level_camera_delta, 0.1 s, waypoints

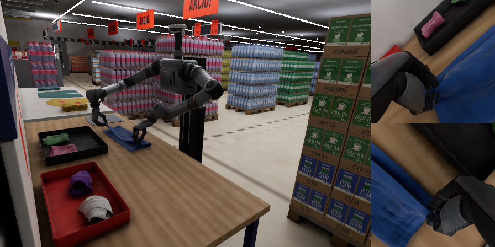R -560 477 1496, 55 71 43, -46 69 -55, 0, tips 17 43 122, 24 57 124, 6 56 124, -13 52 121. L -261 488 1219, -10 99 -8, 83 12 55, 2, tips 16 -40 121, 25 -58 124, 6 -59 124, -13 -55 121. Base. Camera 537, 1 29 96, 100 -4 0

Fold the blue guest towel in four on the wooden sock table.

R498504498499500501500t501509497i499493498m500498499r500501500 L499504499498500502498t503491497i499506498m500501499r500499500 B500500500
